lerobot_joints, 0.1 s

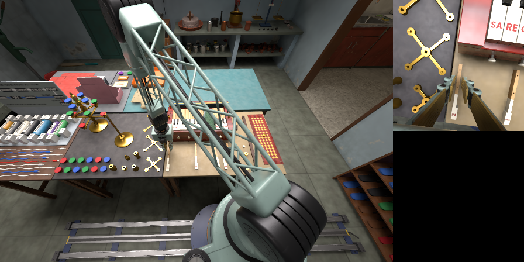R joints -22 63 118 1 -1 36, 616 241 55, 0 0 -100, -26 -97 0, 22. Torso joints 341. Base. Camera 50 189 1000, 56 -17 -81, -28 -96 0
{"j1.pos": -22.3, "j2.pos": 62.9, "j3.pos": 118.3, "j4.pos": 0.9, "j5.pos": -1.3, "j6.pos": 36.3, "grip.pos": 13, "t1.pos": 340.6, "forward.pos": 0.0, "left.pos": 0.0, "turn_left.pos": 0.0}

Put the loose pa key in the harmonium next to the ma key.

{"j1.pos": -22.3, "j2.pos": 64.1, "j3.pos": 117.8, "j4.pos": 0.4, "j5.pos": -2.0, "j6.pos": 36.8, "grip.pos": 13, "t1.pos": 340.5, "forward.pos": 0.0, "left.pos": -0.1, "turn_left.pos": 0.0}
